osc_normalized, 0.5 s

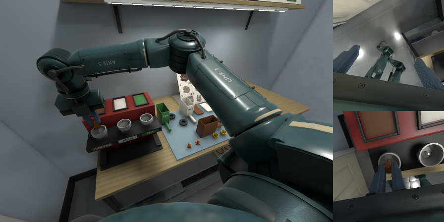R 501 1 243, 15 -2 -99, -19 -98 -1, 12. L 340 400 350, 0 -1 -100, 64 -76 1, 110. Base. Head -34 38. Camera 101 -48 528, 65 -44 -62, -56 -83 0

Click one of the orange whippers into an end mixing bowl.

[-0.004, 0.002, -0.170, 0.003, 0.006, -0.001, 1.00, 0.000, 0.000, 0.000, 0.000, 0.000, 0.000, -1.00, 0.000, 0.000, 0.000, 0.000, 0.000]
